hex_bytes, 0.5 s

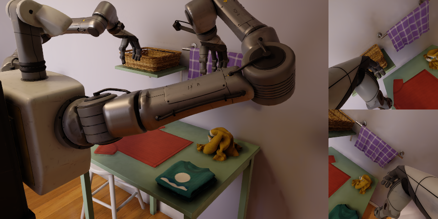R 160 234 947, 0 100 0, 64 0 77, 65, tips 12 10 134, 25 91 135, 6 92 135, -11 92 131. L -150 246 1253, 3 100 4, -64 5 -77, 65, tips 12 -10 134, 25 -91 135, 6 -91 135, -11 -92 131. Base. Camera 662, 0 36 93, 100 0 0

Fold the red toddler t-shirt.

AAD9AFC0D7EE8067E5B078148B180080076B8027FF76480180176A801794849D6287B8057FBA2080979380080088E8007FF88D801801888801800800800
